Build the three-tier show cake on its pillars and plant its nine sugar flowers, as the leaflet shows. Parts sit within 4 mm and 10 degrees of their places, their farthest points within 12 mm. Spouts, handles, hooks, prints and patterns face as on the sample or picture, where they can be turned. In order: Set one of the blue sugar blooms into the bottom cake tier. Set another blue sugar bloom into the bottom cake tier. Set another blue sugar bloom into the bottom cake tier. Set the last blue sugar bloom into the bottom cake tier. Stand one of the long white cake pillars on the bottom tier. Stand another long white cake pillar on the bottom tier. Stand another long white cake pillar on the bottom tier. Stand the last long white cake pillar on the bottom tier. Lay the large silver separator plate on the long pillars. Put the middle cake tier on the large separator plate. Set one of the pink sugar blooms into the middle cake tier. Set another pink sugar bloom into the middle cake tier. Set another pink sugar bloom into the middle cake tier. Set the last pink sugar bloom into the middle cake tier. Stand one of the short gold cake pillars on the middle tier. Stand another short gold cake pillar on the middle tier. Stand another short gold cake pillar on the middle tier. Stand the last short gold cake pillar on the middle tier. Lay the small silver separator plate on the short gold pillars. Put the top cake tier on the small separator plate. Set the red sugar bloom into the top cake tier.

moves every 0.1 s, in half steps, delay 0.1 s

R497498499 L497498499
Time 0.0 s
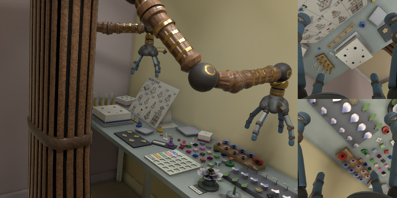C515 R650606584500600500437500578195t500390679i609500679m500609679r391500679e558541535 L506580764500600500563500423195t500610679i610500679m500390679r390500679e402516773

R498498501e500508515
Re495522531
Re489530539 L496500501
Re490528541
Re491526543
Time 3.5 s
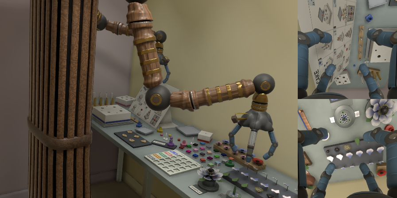C515 R619614545501600500541499591107t500431679i558500679m500558679r442500679e520572564 L523593765500600500481500402106t500568679i557500679m500443679r443500679e419509776

R466506460499536503500t500512500i487500500m500487500r513500500 L497500499t500488500i487500500m500513500r513500500
R466506460498538501500t500513500i487500500m500487500r513500500 Lt500487500i488500500m500512500r511500500
R466508459500538500500t500513500i493500500m500493500r507500500 Lt500487500i494500500m500506500r506500500
R466508459500536500500t500513499i494500499m500494499r506500499 Lt500487500i496500500m500505500r504500500
R466508459500536500500t500513499i496500499m500496499r504500499 Lt500497499i495500498m500506498r505500498
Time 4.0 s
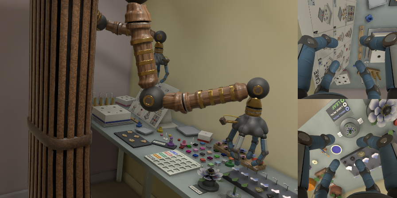C515 R610617534500600501571499570070t500451679i541500679m500541679r459500679e515574565 L523593765500600500481500402070t500548679i542500679m500458679r459500679e420509776

R463508457500538500500t500503499i493500498m500493498r507500498 Lt500490496i483500494m500517494r517500494
R461508456498538501500t500509496i481500493m500481493r519500493 Lt500496500i499500500m500500499r501500500
R460508454498536501500t500503500i499500500m500499500r501500500 Lt500492499i493500498m500507498r507500498
R459510452500536500500t500505499i496500498m500496498r504500498 Lt500503502i508500503m500491503r491500503
R459510450500538500500t500512496i487500494m500487494r513500494 Lt500501501m500494502r494500502
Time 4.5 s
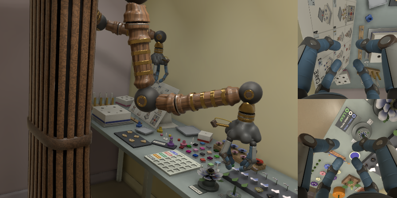C515 R600619522500600500591500541047t500463677i530500676m500530676r470500676e509575566 L523593765500600500481500402052t500538678i533500677m500467676r467500677e420509776

R458510446500538500500t500500501i506500502m500506502r494500502
R456510447500534500500t500501500i499500500m500499500r501500500
R462508453500528500500t500493504i513500506m500513506r487500506
R470506466498520501500 Li501500500
R484504482498510501500
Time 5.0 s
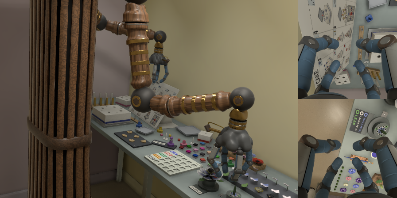C515 R589622508501600500600499510047t500465678i532500677m500532677r468500677e506576565 L523593765500600500481500402060t500540679i539500679m500460678r461500679e420509776

Ri503500501m500503501r497500501
hold
R498498501
hold
hold
R497498499 L495498497
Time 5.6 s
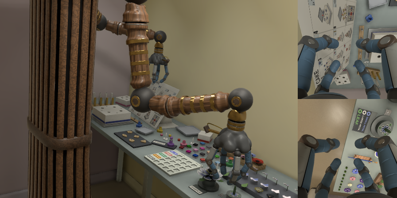C515 R588623507500600500600500507054t500463679i536500679m500536679r464500679e505576566 L523593765500600500481500402060t500540679i540500679m500460678r461500679e420509776

R496496499 L495496497
hold
hold
hold
B500502504
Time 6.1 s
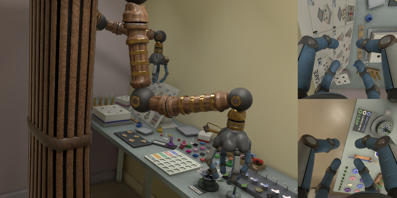C515 R588622507500600500600500507054t500463679i536500679m500536679r463500679e505576566 L522592765500600500481500402060t500540679i540500679m500460678r461500679e419509777

B500506516
B500512532
L491500505 B500518547
B500522558
B500524564
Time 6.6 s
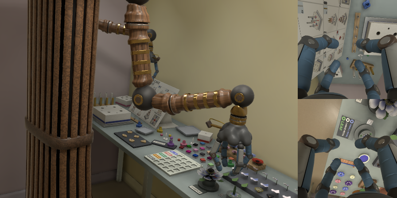C515 R595623529500600500598500519054t500463679i536500679m500536679r463500679e506576576 L501592778499600500492500400060t500540679i540500679m500460678r461500679e401509778

R496498499 B500524564
B500522559
R502502493 B500519551
B500514538
B500507522
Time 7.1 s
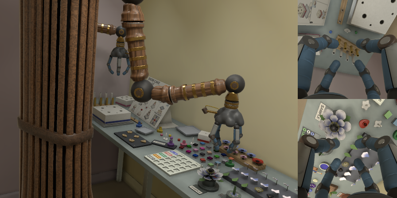C515 R601622577501600499592500540054t500463679i537500679m500537679r463500679e504576603 L454593799500600500515500401060t500540679i540500679m500460678r461500679e356509776

B501502510
B507502515
B515504530
B523506546
B528508557
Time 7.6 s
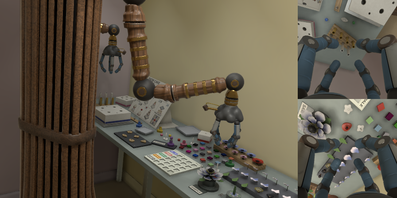C515 R606623596500600501588499548054t500463679i537500679m500537679r463500679e505576614 L440592805499600500523501403060t500540679i540500679m500460678r461500679e343509774

B531510564
B531511565
R496498493500500500500 B528510560
B523507551
B517505538
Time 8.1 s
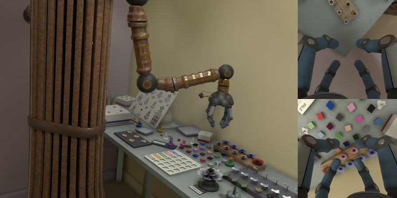C515 R609622660500600500574500567054t500463679i537500679m500537679r463500679e508576651 L399593823500600499545499411060t500540679i540500679m500460678r461500679e313509769

B509503522
hold
hold
hold
hold
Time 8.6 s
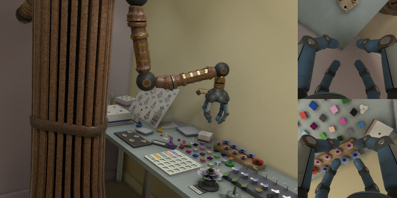C515 R608622672500600500570500571054t500463679i537500679m500537679r463500679e507576663 L389592824500600500550500414060t500540679i540500679m500460678r461500679e304509765

hold
hold
hold
hold
hold
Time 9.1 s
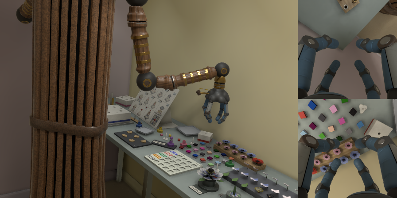C515 R608623673500600500570500571054t500463679i537500679m500537679r463500679e508576663 L390593825500600500550500414060t500540679i540500679m500460678r461500679e304509765

hold
R499502498 L499502498
R500516500e501516502 L499516498e505516503
R498532501e501534502 L499532498e503534503
R497542499e500544500 L499542498e503544501
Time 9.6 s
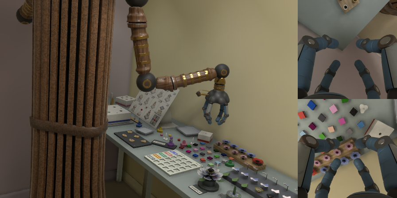C515 R608626673500600500570500571054t500463679i537500679m500537679r463500679e507577663 L390595824500600500550500414060t500540679i540500679m500460678r461500679e304511765

R499542498e500542500 L497542499e503544501
R499538498e502540499 L497538499e503540501
R499524498e503532501 L499524498e503530503
R499508496 L499508498
hold
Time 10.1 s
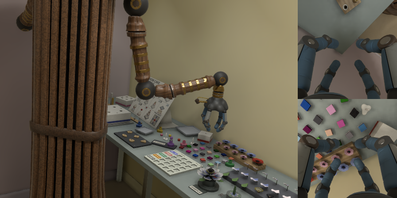C515 R608635673500600500570500571054t500463679i537500679m500537679r463500679e507588663 L390605825500600500550500414060t500540679i540500679m500460678r461500679e304522765

hold
L499500496
hold
R503500497500498500500t500497500i504500500m500504500r496500500 L496502495
R514504491500496500500t500494500i506500500m500506500r494500500 L486508488
R529510480500490500500t500495500 L471516476
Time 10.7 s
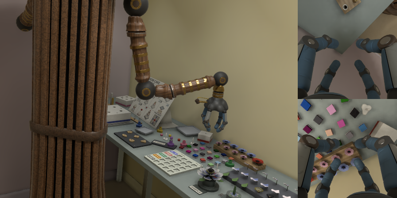C515 R609635673500600500570500572055t500462679i537500679m500537679r463500679e508589663 L389605824500600500550500414060t500540679i540500679m500460678r461500679e304522765

R548518468500480500500 L452528461
R564520458500472500500 L437538449e449516447
R568522457500468500500 L430544440e445514440
R568522457499466498500 L428544439e448516435
R566520458499466498500 L426546440e451516432
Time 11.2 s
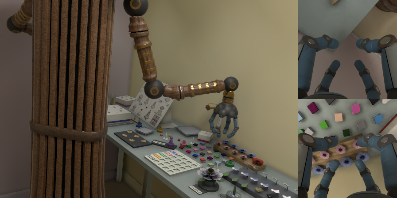C515 R623640664499600500554500584065t500458679i542500679m500542679r458500679e521585661 L376614813500600500550500414060t500540679i540500679m500460679r461500679e292526753

R567520460499466498500 L427546442e453510431
R569522459499466498500 L427544442e455508431
R565520460499472498500 L427544442e458506429
R548514468499482498500 L427546442e460504429
R529508480501490497500 L429544441e465500429
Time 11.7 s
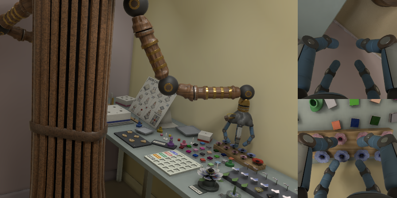C515 R642647653499600500525500597065t500458679i542500679m500542679r458500679e539577657 L356627797500600500550500414060t500540679i540500679m500460679r461500679e278529732

L429544443e468498433
R501498497499498496500 L435540449
L452530463
L472516478
L488506489
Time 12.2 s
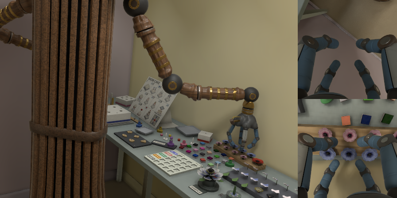C515 R646648651500600500520500598065t500458679i542500679m500542679r458500679e542575656 L338638783500600500550500414060t500540679i540500679m500460679r461500679e270529714

hold
hold
hold
hold
hold
L498500501
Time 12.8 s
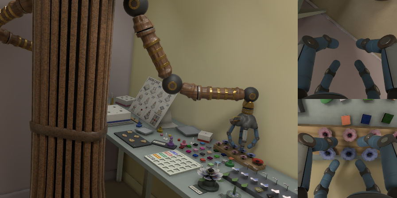C515 R646648651500600500520500598065t500458679i542500679m500542679r458500679e542575656 L337639782500600500550500414060t500540679i540500679m500460678r461500679e270529713

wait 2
Rt500501500i498500500m500498500r502500500
Ri497500499m500497499r503500499
Rt500505499i493500498m500493498r507500498
Rt500503500i497500500m500497500r503500500
Rt500502499i497500499m500497499r503500499
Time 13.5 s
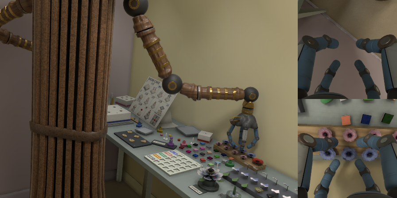C515 R646648651500600500520500598061t500459679i540500678m500540678r460500678e542575656 L337639782500600500550500414060t500540679i540500679m500460678r461500679e270529713

Rt500499501i502500501m500502501r498500501
Rt500500501i501500501m500501501r499500501
R503502503t500500501i501500501m500501501r499500501
R512506511t500501500
R518518515
R521530519
R513534515
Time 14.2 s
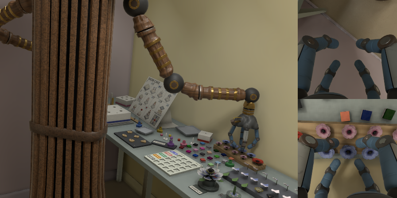C515 R648650653500600500520500598058t500461679i539500679m500539679r461500679e544574657 L337639782500600500550500414060t500540679i540500679m500460678r461500679e270529713

R506526504t500502500i498500500m500498500r502500500
R499516498t500506500i495500500m500495500r505500500
R497506497i495500500m500495500r505500500
Rt500506500i494500500m500494500r506500500
R497500499t500506500i494500500m500494500r506500500
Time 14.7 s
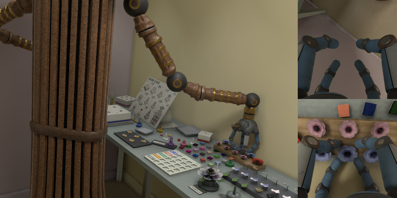C515 R650657655500600500520500598049t500466679i535500679m500535679r465500679e547572657 L337639782500600500550500414060t500540679i540500679m500460678r461500679e270529713

Rt500506500i494500500m500494500r506500500
Rt500506500i494500500m500498500r502500500
Rt500502499i498500499m500497499r503500499
Rt500505497i493500496m500492496r508500496
R499498498t500504497i494500496 L497498499
R499488498i495500498m500493497r506500497e503486497 L497488499e501486502
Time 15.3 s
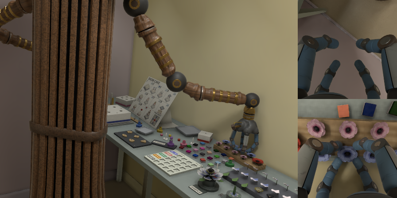C515 R650657655500600500520500598041t500471680i530500679m500531680r469500680e547572657 L337639782500600500550500414060t500540679i540500679m500460678r461500679e270529713

R497470499m500494498e503470497 L499472498e501470502
R497456499r505500498e502458499 L499458496e500458500
R497448499m499494498e502456499 L499448496e498454501
R499446498e503456501 L497446499e498452501
R499450498e503456501 L497452499e499456503
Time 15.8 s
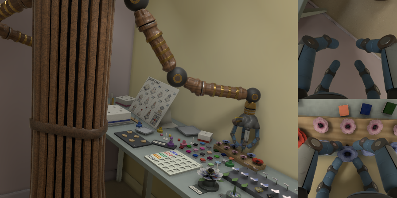C515 R650648655500600500520500598041t500471679i530500679m500531679r469500679e547564657 L337630782500600500550500414060t500540679i540500679m500460678r461500679e270520713

R499454498e503456501 L499456498e501458502
R499462498m499493497e504456501 L499462498e503460501
R497474499r506499498e504460501 L497476499e503468503
Ri494500497
L499498498
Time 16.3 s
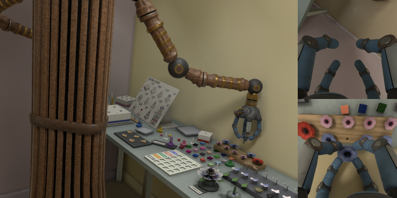C515 R650637655500600500520500598040t500471679i530500679m500531679r469500679e547552657 L337619782500600500550500414060t500540679i540500679m500460678r461500679e270509713

Rm500493497r507500497
Ri495500498
hold
R499492498
R498478501
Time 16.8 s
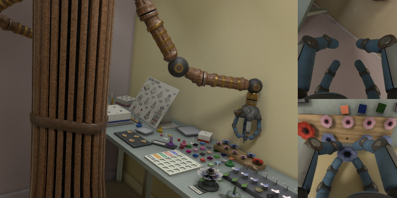C515 R650637655500600500520500598040t500471679i530500679m500531679r469500679e547552657 L337619782500600500550500414060t500540679i540500679m500460678r461500679e270508713

R491458505
R474436517
R456426533501498502500
R436436548
R423452556
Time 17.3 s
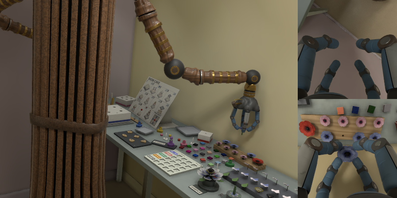C515 R645624659500600500520500598040t500471679i530500679m500531679r469500679e541556658 L337619782500600500550500414060t500540679i540500679m500460679r461500679e270508713

R417468562501498502500
R416480565
R414490565501498502500
R414496565501498502500
R414500565501498502500
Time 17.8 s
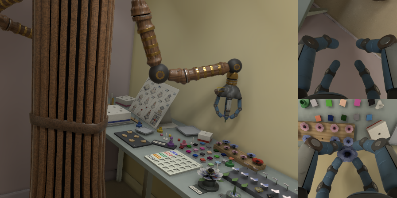C515 R623616677501600500518500598040t500471679i530500679m500531679r469500679e521565663 L337619782500600500550500414060t500540679i540500679m500460678r461500679e270508713

R414502565501498502500
R414502565501498502500
R416500565501498502500
R416500565
R416502565501498502500
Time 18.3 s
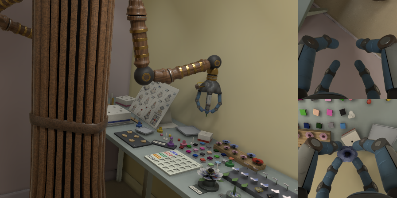C515 R599616695501600499516500599040t500471679i530500679m500531679r469500679e502570665 L337619782500600500550500414060t500540679i540500679m500460678r461500679e270508713

R414502565501496502500
R415500561
R414500559503498501500
R413502557503498501500
R411502558501496502500
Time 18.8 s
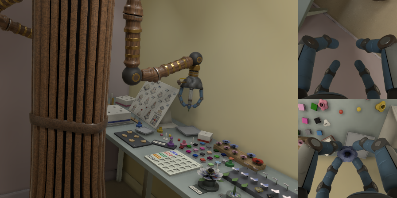C515 R575616714501600500514500599040t500471679i530500679m500531679r469500679e486571664 L337619782500600500550500414060t500540679i540500679m500460678r461500679e270508713

R411500556e455500498
R410500552501498502500
R409502550
R406502549503496501500
R405500545
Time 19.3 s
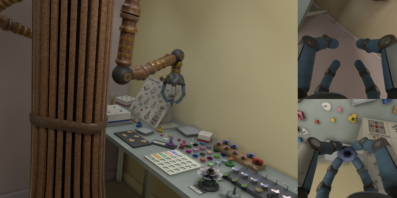C515 R549616730501600499512501599040t500471679i530500679m500531679r469500679e474571662 L337619782500600500550500414060t500540679i540500679m500460678r461500679e270508713

R405500543501498502500
R405502543501498502500
R404502541501498502500e472496492
R403500539501498502500
R403500538501498502500
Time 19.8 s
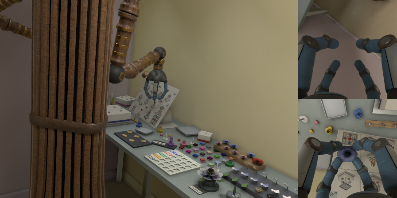C515 R521616743500600500510500600040t500471679i530500679m500531679r469500679e465569659 L337619782500600500550500414060t500540679i540500679m500460678r461500679e270509713

R400500536
R402500536503498501500
R402500536503496501500e494498502
R402500536e501500508
R403500538501498502500e513502513
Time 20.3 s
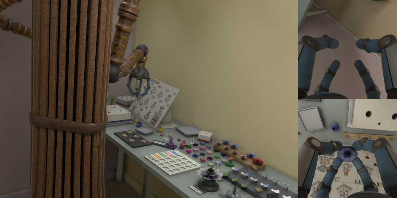C515 R493616753500600500508500600040t500471679i530500679m500531679r469500679e461569657 L337619782500600500550500414060t500540679i540500679m500460678r461500679e270508713

R403500538e523504520
R403502538501498502500e534506527
R403502538e548508537
R409502536503498501500e567508546
R423504529
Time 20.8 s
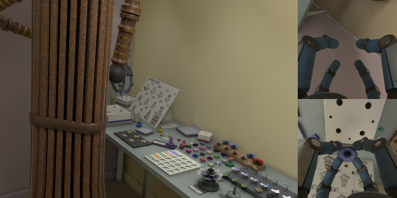C515 R465617765501600499507501600040t500471679i530500679m500531679r469500679e469570663 L337619782500600500550500414060t500540679i540500679m500460678r461500679e270508713

R436504525501498504500t500505498i494499498m499493497r507501498
R445506520
R459508515
R468508512
R485504507
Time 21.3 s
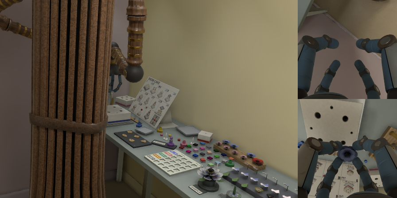C515 R447619771501600500506500600040t500471679i530500679m500531679r469500679e491569679 L337619783500600500550500414060t500540679i540500679m500460679r461500679e270508713

R498500501
hold
hold
hold
hold
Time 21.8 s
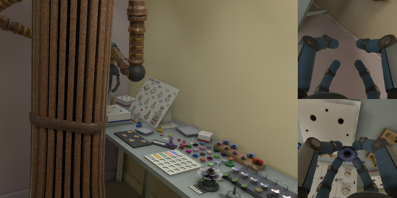C515 R445620773500600500505500600040t500471679i530500679m500531679r469500680e492569681 L336619782500600500550500414060t500540679i540500679m500460678r461500679e270508713

R505500496
R508500498
hold
Ri494500498r507500497
hold
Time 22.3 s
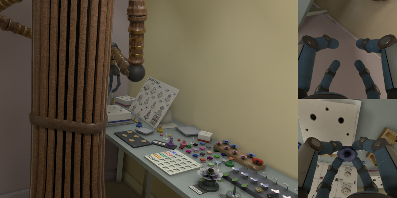C515 R446620773500600500505500600040t500471679i530500679m500531679r469500680e492569681 L337619782500600500550500414060t500540679i540500679m500460678r461500679e270508713

hold
R498514494e505500503
R496528493
R496540493
R496548493
